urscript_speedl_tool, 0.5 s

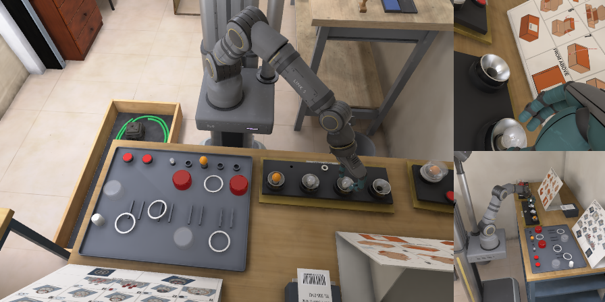R 323 774 405, 0 100 0, 58 0 -81, 29, tips 12 18 104, 20 60 105, 5 60 105. Base. Camera 1735, -2 83 55, 100 3 0

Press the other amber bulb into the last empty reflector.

speedl(in_tool([-0.136, -0.156, -0.037, -0.01, 0.00, 0.05]), a=5)
rq_move(143)
set_thumb([0.000, -0.003, 0.000])
set_index([0.000, 0.003, 0.000])
set_middle([0.000, 0.003, 0.000])
set_base([0.000, 0.000, 0.000])
